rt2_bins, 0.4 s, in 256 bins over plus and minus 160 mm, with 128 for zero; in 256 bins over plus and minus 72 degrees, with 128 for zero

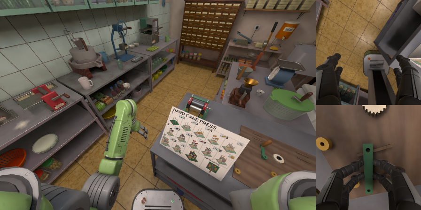R 101 -781 25, 0 0 -100, 66 -75 0, 16, tips 18 -16 146, 18 16 146, -18 16 147, -18 -16 146. L 434 148 88, 0 0 -100, 0 -100 0, 126, tips 18 74 147, 18 -74 147, -18 -74 147, -18 74 147. Base. Camera 112 -2 699, 69 1 -72, 1 -100 0

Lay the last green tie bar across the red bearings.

0 129 128 136 128 128 128 255 128 138 119 128 115 115 128 115 114 128 142 115 128 128 128 128 128 128 0 128 128 128 128 128 128 128 128 128 128 128 128 128 128 128
